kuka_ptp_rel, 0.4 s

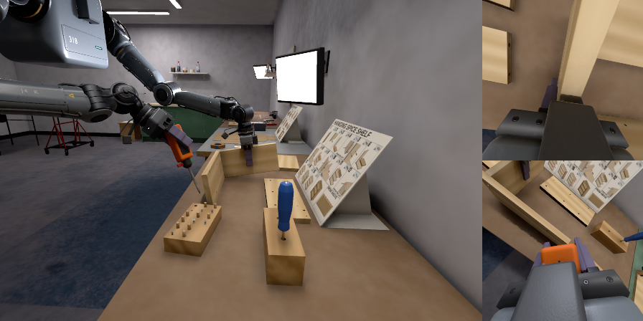R joints 7 51 -56 131 20 -59 4, 426 -153 1066, 74 16 -65, 56 -69 46, 46. L joints 39 -3 -17 45 -23 -74 35, 643 111 935, 16 -1 -99, -5 -100 0, 22. Torso joints 613. Base. Camera 596 -861 1227, 1 96 -28, 100 0 2

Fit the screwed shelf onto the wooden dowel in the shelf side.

R: PTP_REL {A1 0.98, A2 -2.82, A3 19.39, A4 -5.32, A5 -36.99, A6 -0.97, A7 32.72}
R: GRIP(36.1)
L: PTP_REL {A1 -8.38, A2 3.96, A3 -3.10, A4 16.79, A5 -0.33, A6 0.37, A7 2.87}
L: GRIP(0.1)
